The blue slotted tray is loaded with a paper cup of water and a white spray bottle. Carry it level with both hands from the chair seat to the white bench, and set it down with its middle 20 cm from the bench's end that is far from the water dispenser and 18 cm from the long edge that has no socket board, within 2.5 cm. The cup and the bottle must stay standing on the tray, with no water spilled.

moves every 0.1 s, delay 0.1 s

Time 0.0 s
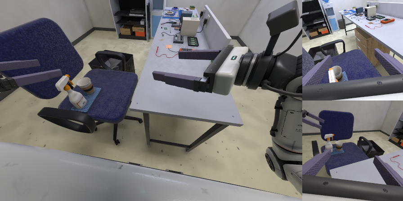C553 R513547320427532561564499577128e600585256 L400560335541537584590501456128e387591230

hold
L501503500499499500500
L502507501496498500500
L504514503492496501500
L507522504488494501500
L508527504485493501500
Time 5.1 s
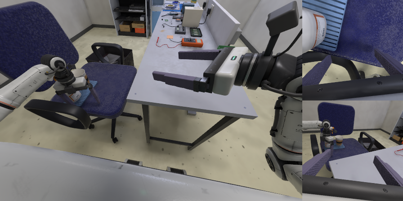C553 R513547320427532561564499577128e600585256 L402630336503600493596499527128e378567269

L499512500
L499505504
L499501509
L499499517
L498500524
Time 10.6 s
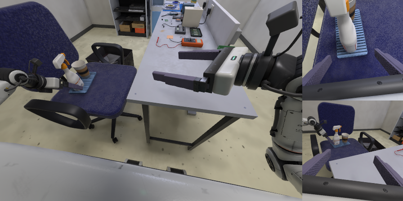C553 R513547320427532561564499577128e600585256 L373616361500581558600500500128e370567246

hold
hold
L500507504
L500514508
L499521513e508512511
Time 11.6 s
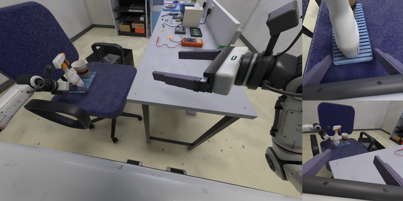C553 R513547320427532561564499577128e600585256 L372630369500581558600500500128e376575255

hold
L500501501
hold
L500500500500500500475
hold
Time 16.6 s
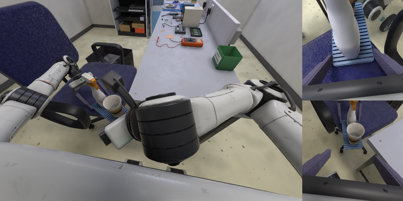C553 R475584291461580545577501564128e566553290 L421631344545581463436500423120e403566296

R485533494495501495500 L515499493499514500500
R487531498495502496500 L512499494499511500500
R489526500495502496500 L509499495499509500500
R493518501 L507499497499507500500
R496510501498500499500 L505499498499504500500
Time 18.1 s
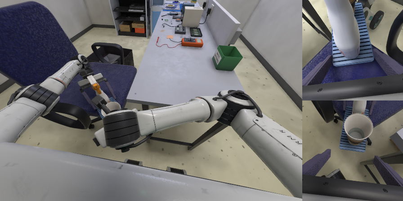C553 R464609295470587538579500562128e556562288 L428631341536581454421500438120e408566298

R487533517
R488533515
R489532514
R491527512
R493522508
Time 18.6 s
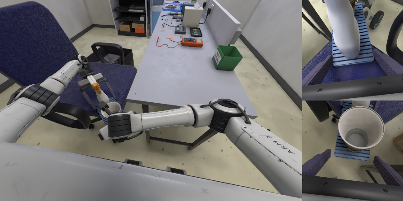C553 R458627304470587538579500562128e553568285 L428631341536581454421500438120e408566298

R495515505
R497509503
hold
hold
R501500500500501500475
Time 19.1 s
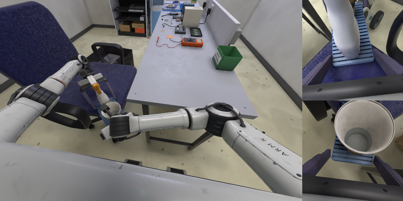C553 R456631305470587539578500562128e551570284 L428631341536581454421500438120e408566298

hold
R500500500500500500500
hold
hold
hold
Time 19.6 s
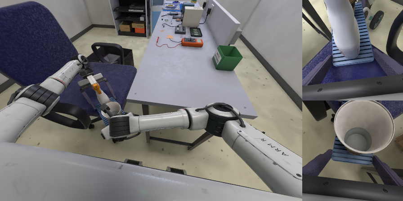C553 R456631305470587539579500562120e551570284 L428631341536581454421500438120e408566298

hold
hold
R500496500 L500495499
R500491500 L500491499
R499483500 L499482500500500500500
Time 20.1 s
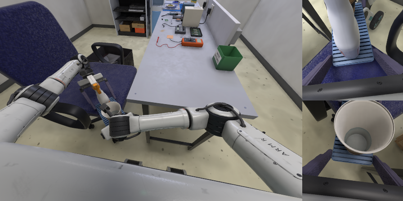C553 R456630305470587538579500562120e552570284 L428630341536581453421500438120e407566298

R498477500 L498477500e489490500
R497479500 L498479500e490488500
R498485500 L498484500e493491500
R499491500 L500490500e496495500
Le498498500
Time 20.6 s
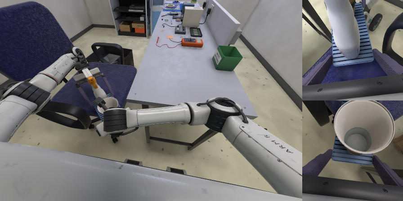C553 R455622305470587538579500561120e550566286 L427621341536581454421500438120e403562297

hold
hold
R499495500 L499494500
R498489499 L498489499e495493502
R497480499 L497480499e490486500
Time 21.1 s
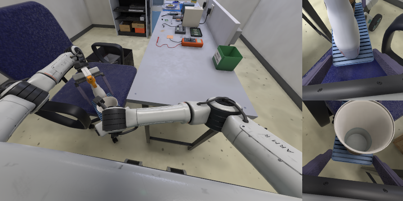C553 R455619305470587538579500561120e550565286 L426619341536581453421500439120e402561297

R495472499 L495472499e487479500
R493463499 L493462498e482470498
R492456498501499500500 L490456496500499500500e480467496
R493453497501497500500 L489452494500497500500e479467492
R495452497501495500500 L488452492500495500500e478465489
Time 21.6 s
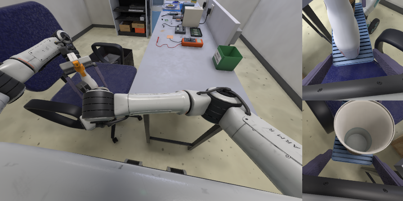C553 R451599304470588537578500563120e545556289 L422599339537581454422500437120e392546295

R499452498501493501500 L489452490500493500500e478468486
R503453499501490501500e502489503 L491453488500490500500e478473481
R510458501501488501500e514481506 L496457487500488500500e476480478
R516463503501486501500e524479507 L501462486500486500500
R524469507501485500500 L508469488500485500500
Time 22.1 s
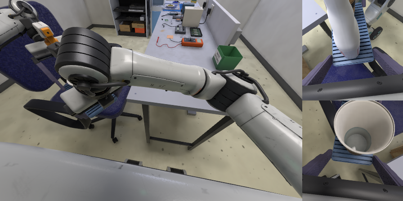C553 R455576304462587530563500578120e550545292 L419576333546581463437500422120e379533284

R529476510501485500500 L515476491500485500500
R536484514501486500500 L523483494500486500500
R541488517501487500500 L530487498500487500500
R543492520501488500500 L535492503500488499500
R544496521501491500500 L537495507500491499500
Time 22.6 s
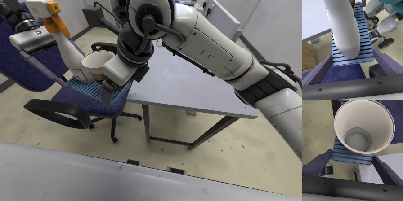C553 R475567312455587519539500592120e570545291 L432567330554581477461500408120e374532276

R544499522501493500500 L540498511500493499500
R545500523501494500500 L541499513500494499500
R544502523500496500500 L541501516500495499500
R544503524501497499500 L542502518500497499500e518497522
R544504525501498499500 L543503521501498499500
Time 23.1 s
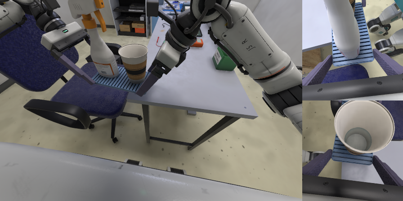C553 R499568324452587513528501596120e588548286 L454568337556581483472499404120e380531285

R543505524501499499500 L543504521501499500500
R543506524501499499500 L543505522501499500500
R543506525e515504491 L543506523
R543507525501500499500 L543506523501500499500
R543508525501499499500 L542508523500499499500
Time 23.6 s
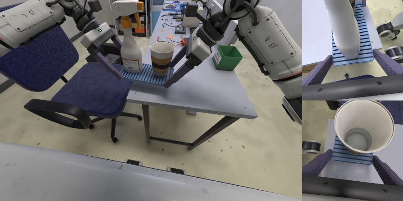C553 R522572338452587511524501597120e598550280 L477572349557581485476499403120e396531299

R541509524501499499500 L541508521501499499500
R538509523501499499500 L538509520501499499500
R533509520501499499500 L533509517501499499500
R529510518501498499500 L529510513501498500500
R525511515501498499500 L524511510501498500500
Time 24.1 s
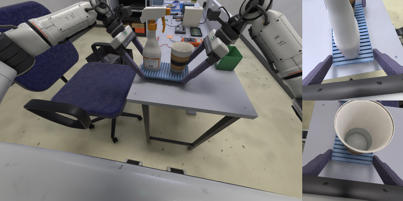C553 R541577349451587509520501598120e600549279 L496577358557581488480499402120e412533308

R520511512501498499500 L520511507501498500500
R514510509501499498500 L514511505
R510509506501500498500 L510509503501499499500e506502503
R506507504501500498500 L506507501
R502505502 L503504500500500500500
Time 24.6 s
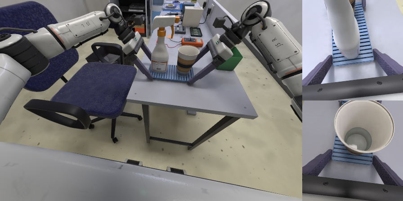C553 R548583354451587508516500599120e599549280 L503583361558581491484500401120e416535309

hold
hold
hold
R500501500500500500510 L501501499500501500510
hold
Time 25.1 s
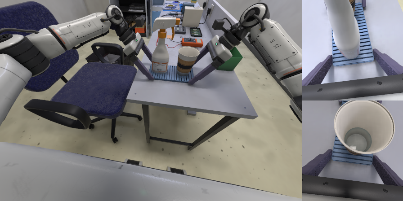C553 R549584354452587508516500599120e599549280 L503584361558581491484500401120e417535309

hold
hold
hold
hold
R501497500 L498497500
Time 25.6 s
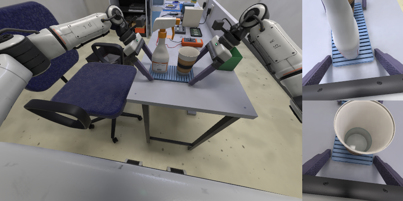C553 R548584354452587508516500599128e599549280 L503584361558581490483500401128e417535309

R503492500 L495492501
R507483497 L488483501
R511472494 L480473499
R514462489 L475467496
R515457483 L471467492
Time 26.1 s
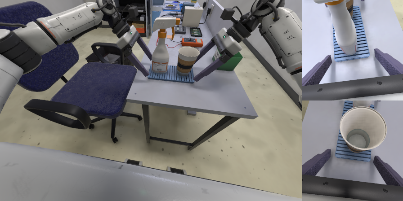C553 R553572351452587508516500599128e602544279 L495573360558581490484500401128e412530307

R516458480 L471470488
R514463479e517479488 L473475486
R511472482e516480488 L479483488499500500500
R507482487e511487492 L486489491
R504492493e505492495 L493495495e495497497
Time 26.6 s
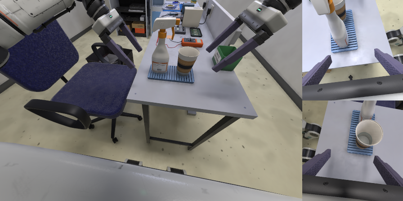C553 R560555342452587508516499599128e610534274 L483562354558581490484500401128e401527302

R502497498 L497498498e498497498
Le500499500
L500500500
hold
hold
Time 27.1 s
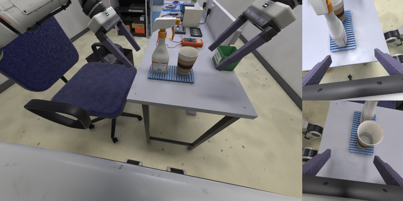C553 R560554341452587508516500599128e610533273 L482561353558581490484500401128e400526301

hold
hold
hold
hold
hold
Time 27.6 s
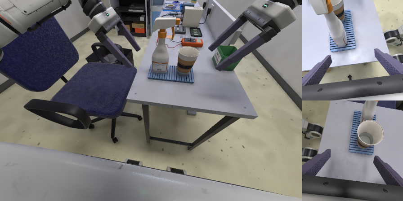C553 R560554341452587508516500599128e610533273 L482561353558581490484499401128e400526302

hold
hold
hold
hold
hold
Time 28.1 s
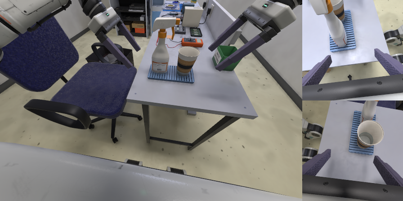C553 R560554341452587508516500599128e610533273 L482561353558581490484499401128e400526302

done
